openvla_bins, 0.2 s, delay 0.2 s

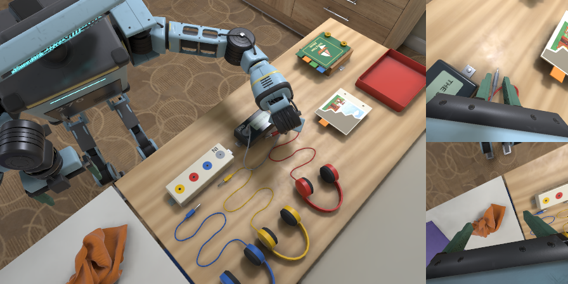R -337 110 688, 3 50 86, 84 -48 25, 110. L 273 -76 1053, 26 -4 97, 92 33 -23, 25. Base. Camera 902, -3 -50 -86

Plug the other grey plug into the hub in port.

128 128 128 128 128 128 255 128 128 128 128 126 129 58 128 128 128
